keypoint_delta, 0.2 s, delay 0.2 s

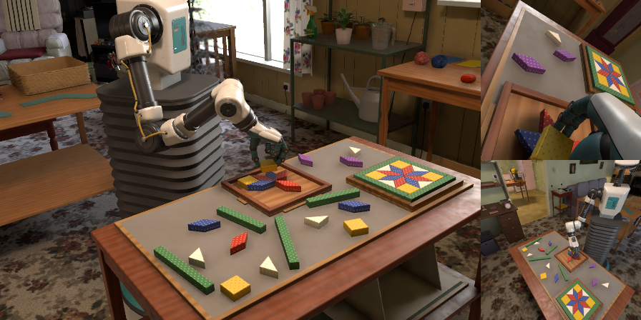R 48 569 1259, 0 100 0, 97 0 25, 40, tips 15 18 124, 23 74 125, 7 73 125, -10 42 56, -22 41 51. Base. Camera 656, -2 41 91, 100 5 0

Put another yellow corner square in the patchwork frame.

R539512555521500489480500509t501512498i499495499m500495498r500500500l500500500
